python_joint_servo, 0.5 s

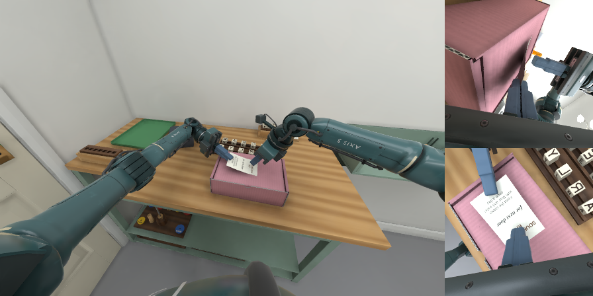R joints 85 28 -84 91 -93 66 -2, 530 -12 116, 20 42 -89, 90 -43 0, 0. L joints 67 15 -49 32 -59 105 0, 541 80 108, -43 -85 -30, -1 -33 95, 0. Torso joints 350. Base. Camera 115 18 473, 79 16 -60, 20 -98 0
right.servo_j([1.487, 0.486, -1.473, 1.583, -1.628, 1.146, -0.036])
right.gripper.move(0.000)
left.servo_j([1.164, 0.259, -0.862, 0.559, -1.029, 1.841, 0.003])
left.gripper.move(0.000)
torso.move(0.350)
base.move(0.000, 0.000, 0.000)

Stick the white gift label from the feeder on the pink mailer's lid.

right.servo_j([1.467, 0.465, -1.485, 1.572, -1.653, 1.123, -0.025])
left.servo_j([1.163, 0.251, -0.867, 0.534, -1.035, 1.844, -0.020])
